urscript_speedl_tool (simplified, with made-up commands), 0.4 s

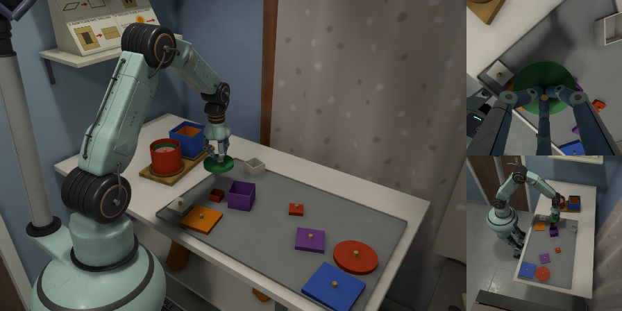R -64 686 1152, 0 100 0, 98 0 -21, 8, tips 0 -11 146, 10 6 146, -12 6 146. Base. Camera 862, -1 51 86, 100 2 0

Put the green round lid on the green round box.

speedl(in_tool([0.103, -0.206, -0.005, 0.00, 0.02, 0.00]), a=5)
rq_move(255)
set_thumb([0.000, 0.000, 0.000])
set_index([0.000, 0.000, 0.000])
set_middle([0.000, 0.000, 0.000])
set_base([0.000, 0.000, 0.000])
